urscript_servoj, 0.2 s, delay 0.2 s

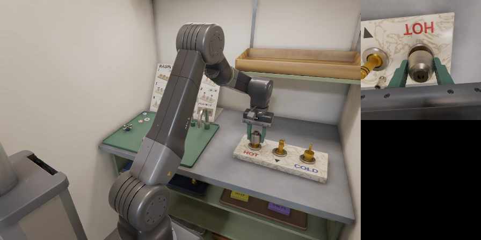R joints 4 46 71 0 63 -9, 627 -110 75, 0 0 -100, -8 100 0, 45. Torso joints 438. Camera -201 -345 609, 70 53 -47, 58 -81 -6
servoj([0.0771, 0.7943, 1.2425, -0.0038, 1.0995, -0.1583])
rq_move(150)
set_torso([0.438])

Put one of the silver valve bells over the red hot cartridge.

servoj([0.0775, 0.8003, 1.2412, -0.0011, 1.0987, -0.1601])
rq_move(167)
